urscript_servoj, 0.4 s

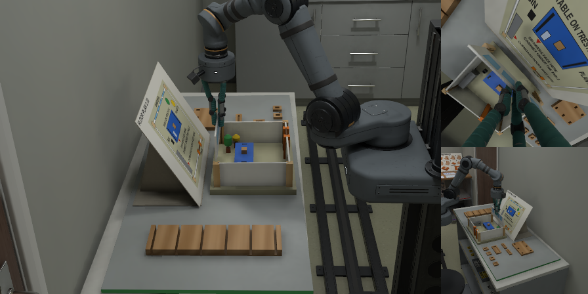R joints -29 64 23 95 -20 73 33, 498 -133 172, 0 1 -100, 100 3 0, 10. Torso joints 702. Base. Camera 342 1436 958, 9 -87 -48, -100 -8 -4
servoj([-0.5057, 1.1175, 0.4083, 1.6624, -0.3459, 1.2679, 0.5765])
rq_move(236)
set_torso([0.702])
set_base([0.000, 0.000, 0.0000])

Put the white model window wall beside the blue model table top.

servoj([-0.5149, 1.1319, 0.4220, 1.6783, -0.3325, 1.2213, 0.5878])
rq_move(255)
set_base([0.000, 0.000, 0.0001])
